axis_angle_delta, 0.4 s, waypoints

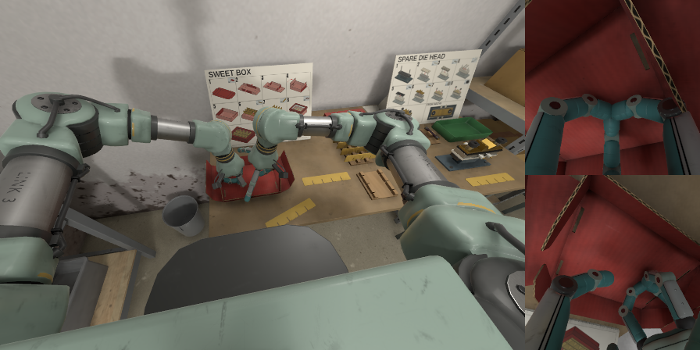R 474 -64 890, 13 14 -98, -3 99 13, 139, tips 0 -7 143, 98 56 127, -98 56 127. L 487 15 839, 1 -15 -99, -1 99 -15, 0, tips 0 6 129, 6 -4 130, -6 -4 130. Base. Head -10 53. Camera 97 -12 1394, 59 -10 -80, -17 -99 0

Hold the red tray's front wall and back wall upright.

right position: 1.3 -0.1 -2.0; rotation: -0.01 -1.00 0.06 1.5; gripper: 13.9; thumb: 0.0 0.0 0.0; index: 0.0 0.0 0.0; middle: 0.0 0.0 0.0
left position: -0.2 -0.1 -1.0; rotation: -0.65 0.76 -0.09 0.7; thumb: 0.0 -0.7 -0.4; index: -1.2 0.7 -0.9; middle: 1.1 0.8 -1.0
base: 0.0 0.0 0.0
